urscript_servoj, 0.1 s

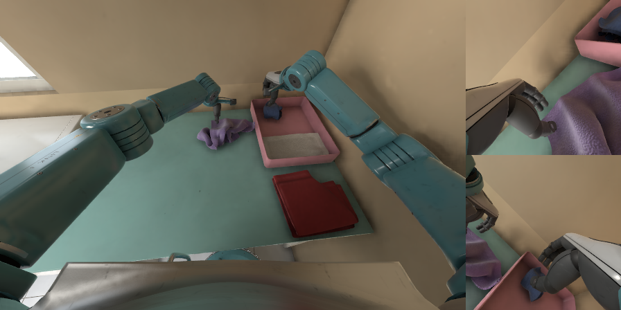R joints 67 25 -50 86 31 -70 35, 666 -135 972, 21 4 -98, 96 17 21, 33, tips 15 23 124, 21 72 125, 4 71 125. L joints 82 2 -83 38 51 -56 48, 693 70 854, -6 -1 -100, -100 -4 6, 34, tips 15 -23 124, 21 -71 125, 4 -71 125. Torso joints 288. Base. Head 0 55. Camera 148 0 1333, 57 0 -82, 0 -100 0
servoj([1.1729, 0.4299, -0.8709, 1.4962, 0.5347, -1.2152, 0.6068]) # right
rq_move(166) # right
set_thumb([0.015, 0.023, 0.124]) # right
set_index([0.021, 0.072, 0.125]) # right
set_middle([0.004, 0.071, 0.125]) # right
servoj([1.4273, 0.0326, -1.4493, 0.6613, 0.8816, -0.9743, 0.8317]) # left
rq_move(166) # left
set_thumb([0.015, -0.023, 0.124]) # left
set_index([0.021, -0.071, 0.125]) # left
set_middle([0.004, -0.071, 0.125]) # left
set_torso([0.288])
set_base([0.000, 0.000, 0.0000])
set_head([-0.0003, 0.9589])

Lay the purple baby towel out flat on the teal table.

rq_move(165) # right
set_thumb([0.015, 0.022, 0.124]) # right
servoj([1.4016, 0.0065, -1.4509, 0.6046, 0.8680, -0.9325, 0.8220]) # left
set_thumb([0.015, -0.022, 0.124]) # left
set_base([0.000, 0.000, 0.0002])
